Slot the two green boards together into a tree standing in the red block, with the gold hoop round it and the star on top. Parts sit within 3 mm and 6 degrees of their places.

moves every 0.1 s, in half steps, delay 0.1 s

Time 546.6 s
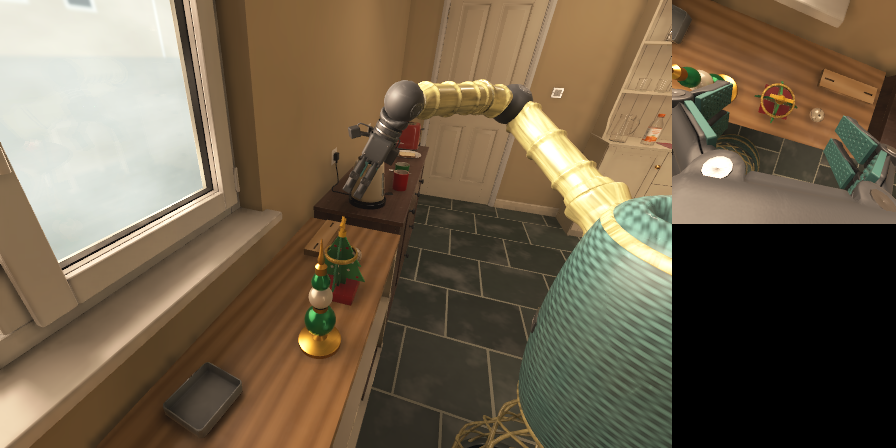C529 R516572441462592512528499596112e634528505

done
